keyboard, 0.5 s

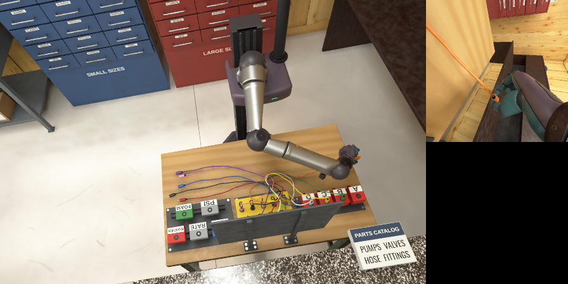R 509 1313 634, 72 69 6, -9 1 100, 4, tips 15 33 124, 16 61 125, 7 44 65, -10 41 58, -21 41 53. Base. Camera 1408, -10 86 50, 99 12 0

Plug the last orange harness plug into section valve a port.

> r34 s34 k11 q29 j18 x4 thumb 1 5 -2 index 1 -6 -1 middle 0 1 -2 ring 0 2 -2 little 0 1 -1
